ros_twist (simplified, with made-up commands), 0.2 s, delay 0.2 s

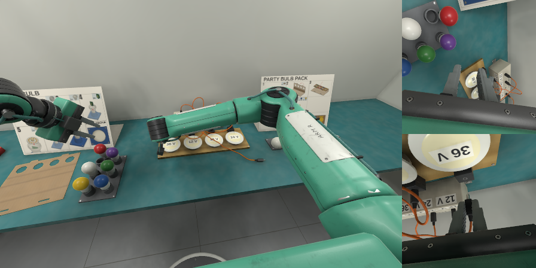R 684 59 96, 79 -5 -61, 7 100 1, 11. L 553 293 219, 49 -24 -84, 72 -43 54, 28. Base. Camera 138 -11 539, 73 -11 -68, -15 -99 0

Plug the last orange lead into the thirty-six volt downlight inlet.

right_twist: {linear: {x: 0.000, y: 0.000, z: 0.000}, angular: {x: 0.00, y: 0.00, z: 0.00}}
right_gripper: {position: 0.000}
left_twist: {linear: {x: 0.000, y: 0.000, z: 0.000}, angular: {x: 0.00, y: 0.00, z: 0.00}}
left_gripper: {position: 0.028}
cmd_vel: {linear: {x: 0.000, y: 0.000}, angular: {z: 0.00}}
